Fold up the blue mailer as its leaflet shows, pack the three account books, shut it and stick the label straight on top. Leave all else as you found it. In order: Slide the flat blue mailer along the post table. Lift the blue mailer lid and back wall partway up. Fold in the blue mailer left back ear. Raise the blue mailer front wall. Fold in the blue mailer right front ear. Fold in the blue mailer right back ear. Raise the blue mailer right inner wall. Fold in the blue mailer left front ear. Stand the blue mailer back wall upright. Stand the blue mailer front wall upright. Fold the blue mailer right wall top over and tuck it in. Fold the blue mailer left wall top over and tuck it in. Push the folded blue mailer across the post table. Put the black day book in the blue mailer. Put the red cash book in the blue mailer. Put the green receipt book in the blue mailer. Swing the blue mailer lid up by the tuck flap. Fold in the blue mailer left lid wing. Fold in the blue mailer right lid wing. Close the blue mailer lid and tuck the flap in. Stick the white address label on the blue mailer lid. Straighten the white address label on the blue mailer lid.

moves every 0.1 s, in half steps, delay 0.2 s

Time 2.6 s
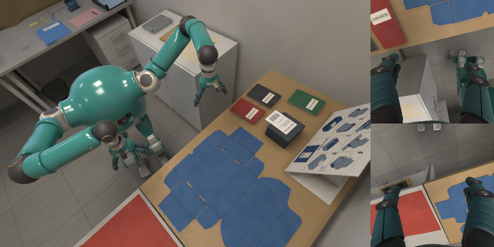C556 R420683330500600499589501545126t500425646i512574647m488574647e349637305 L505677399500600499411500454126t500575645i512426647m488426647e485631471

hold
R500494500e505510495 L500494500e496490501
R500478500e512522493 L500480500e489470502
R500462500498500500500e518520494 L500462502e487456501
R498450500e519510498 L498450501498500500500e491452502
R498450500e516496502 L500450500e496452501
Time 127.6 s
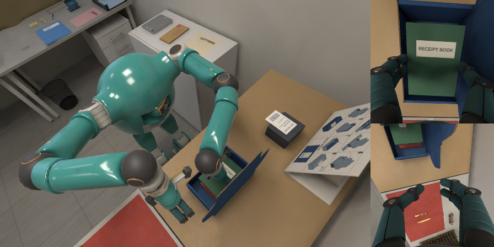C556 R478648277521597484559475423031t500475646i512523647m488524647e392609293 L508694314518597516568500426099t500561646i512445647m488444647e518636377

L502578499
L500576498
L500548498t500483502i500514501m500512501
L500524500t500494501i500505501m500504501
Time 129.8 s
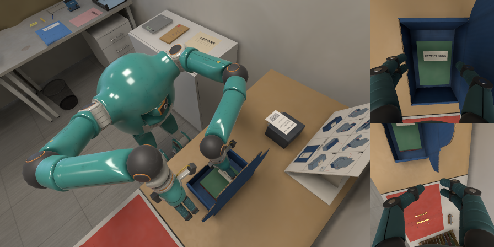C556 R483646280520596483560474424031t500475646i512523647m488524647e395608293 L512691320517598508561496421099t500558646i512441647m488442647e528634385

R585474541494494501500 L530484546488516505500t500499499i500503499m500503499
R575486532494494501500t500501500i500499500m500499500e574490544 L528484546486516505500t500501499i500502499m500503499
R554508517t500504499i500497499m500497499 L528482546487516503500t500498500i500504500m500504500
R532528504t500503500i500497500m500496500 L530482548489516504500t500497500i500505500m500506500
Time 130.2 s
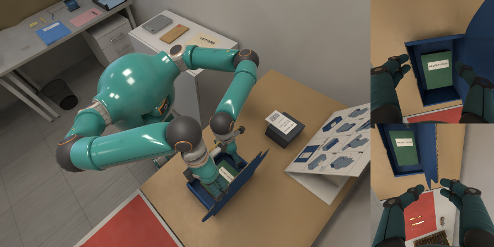C556 R503640289520596480564472428031t500475646i512523647m488524647e416605302 L519687330514599496551489415092t500556646i512446647m488447646e540632400

R516544492t500504499i500497499m500497499 L529482544488516505500t500496500i500505500e527492576
R511548488t500509497i500493498m500493498 L529482542489518504500t500496500i500505500m500505500
R504530493t500504500i500496500m500496500 L527480535492530498500i500505500
R500508498t500502501 L522476528494542492500t500497500i500505500m500504500
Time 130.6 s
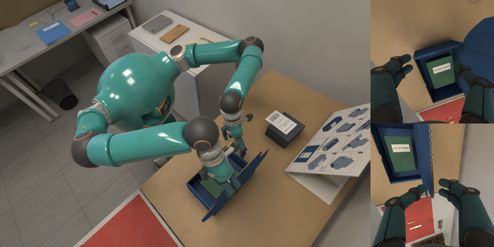C556 R509647290519596479564471429024t500479645i512520646m488520646e424607305 L526683340510598484540482410083t500552646i512451647m488452646e547631417

Rt500501502i500498501m500498501 L520474521496554489500t500497500i500504500
Rt500503501i500497501m500497501 L519472517499560485500t500496500i500504500m500504500
Rt500504500i500496500m500496500 L517472514500562484500t500496500i500503500
Rt500505500i500496500m500495500 L516472512500562482500t500496500i500504500m500504500
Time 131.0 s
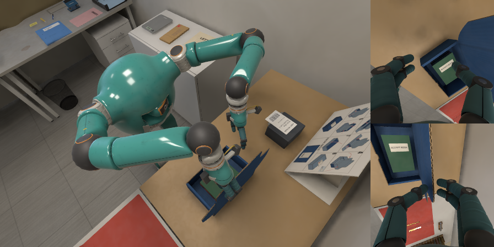C556 R510649289520596479564471429016t500484645i512516646m488516646e424609303 L531677346509597477506476403075t500549646i512456647m488456646e550631429

Rt500505500i500495500m500495500 L518470512500562482500t500496500e501488531
Rt500504500i500495500m500495500 L518470512498562483500t500496500i500504500m500504500
Rt500505500i500495500m500495500 L515472514498562483500t500495500
Rt500505500i500495500m500495500 L518474512500562484500t500495500i500504500m500504500
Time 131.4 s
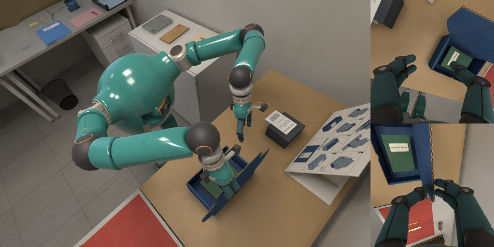C556 R510649289520596479564471429005t500489645i512511647m488511647e424608303 L535671348510595472459478412067t500544646i512460647m488460646e550629435

Rt500499500i500495500m500499500 L519474505498562483500t500495500
Rt500507496i500494497m500493497 L519480498496562481500
Rt500516491i500488493m500487493 L521486489495562476500t500489498i500509499m500509499
Rt500523487i500484491m500483491 L523488483493560476500t500498500i500501500m500501500
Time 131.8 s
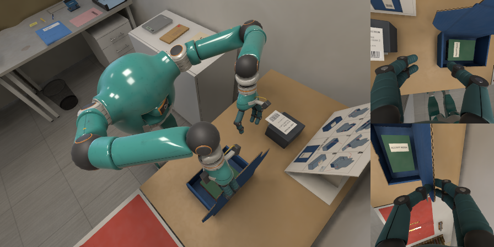C556 R510649289520596479564471429001t500490646i512508647m488509647e424608303 L538665350508594466421485441057t500538646i512464647m488464646e550629441

L522490478493560476500t500493499i500506500m500506500
L522494478493556476500t500500501i500500501m500500501e500500502
L513496487495534485500i500501500e500498502
Lm500499500
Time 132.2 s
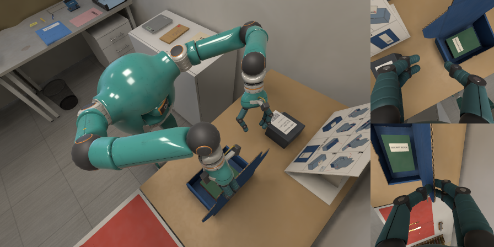C556 R510649289520596479564471429000t500493644i512507646m488507646e424608303 L543663346507591458402500483046t500532645i512469646m488469646e551631442

Lt500501500
L500502500500500500500
hold
hold
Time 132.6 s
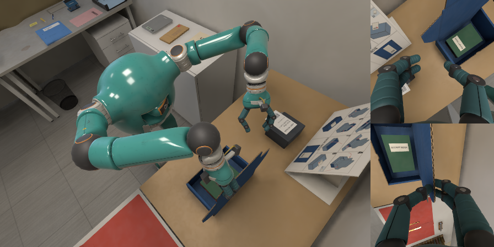C556 R510649289520596479564471429000t500493644i512507646m488507646e424608303 L545662345507590456400504492047t500533646i512469646m488468647e551631443

hold
hold
R498498500
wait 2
R500498500
hold
R497500503489500493500 L503498495499510496500t500498500i500501500m500501500
R489504512476500480500 L511496488497530487500t500494499i500504500m500504500
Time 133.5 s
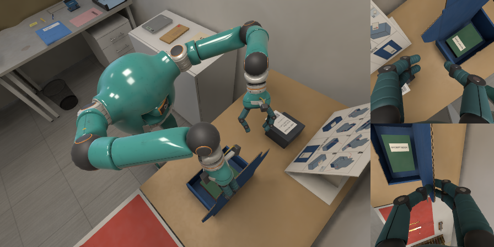C556 R510649289520596479564471429000t500493644i512507646m488507646e424608303 L545662345507590456400504492047t500533646i512469646m488468647e551631443

R481508518466500469500 L516494483494544480500t500497500i500502500m500502500
R479512520459502464500 L520494478493552478500t500492498i500507499m500507499
R481518520456502461500 L522494476493558476500t500498500i500502500m500502500
R481532518454500460500t500519490i500482491m500482491 L524492475493560476500t500493499i500505499m500505499
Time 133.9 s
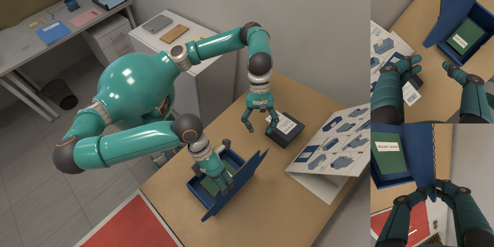C556 R507650291535585461557447437000t500493644i512508646m488508646e415605300 L547661342506588452402515516041t500529645i512471646m488470647e551632442

R484546515456500461500 L524494477493556478500t500500501i500501500m500501500
R495560505465500467500t500515492i500479489m500478489 L516498485495534485500t500502501i500499501m500500501
R506568493471500475500t500514492i500479490m500479490e531534489 L508500494499512494500m500499501
R514572483479502483500
